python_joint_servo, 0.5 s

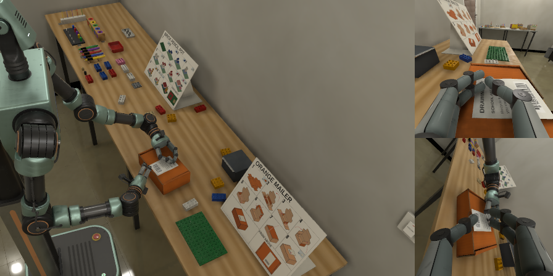R joints -19 4 103 79 -63 -59, 406 -56 917, 42 87 -27, 54 0 84, 20, tips 0 -19 145, 12 18 147, -12 18 147. L joints 23 0 43 81 -70 -21, 559 22 852, 25 -93 -27, -97 -26 0, 0, tips 0 10 144, 12 -7 146, -12 -4 144. Torso joints 806. Base. Camera 209 -1132 2158, 30 66 -69, 93 -35 6
right.servo_j([-0.323, 0.075, 1.791, 1.386, -1.096, -1.038])
right.gripper.move(0.020)
right.move_thumb(0.000, -0.019, 0.145)
right.move_index(0.012, 0.018, 0.147)
right.move_middle(-0.012, 0.018, 0.147)
left.servo_j([0.405, 0.004, 0.743, 1.422, -1.225, -0.365])
left.gripper.move(0.000)
left.move_thumb(0.000, 0.010, 0.144)
left.move_index(0.012, -0.007, 0.146)
left.move_middle(-0.012, -0.004, 0.144)
torso.move(0.806)
base.move(0.000, 0.000, 0.000)

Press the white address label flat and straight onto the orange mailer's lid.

right.servo_j([-0.322, 0.076, 1.790, 1.387, -1.096, -1.037])
left.servo_j([0.313, -0.005, 0.876, 1.394, -1.217, -0.310])
left.gripper.move(0.017)
left.move_thumb(0.000, 0.017, 0.145)
left.move_index(0.012, -0.014, 0.147)
left.move_middle(-0.012, -0.020, 0.148)
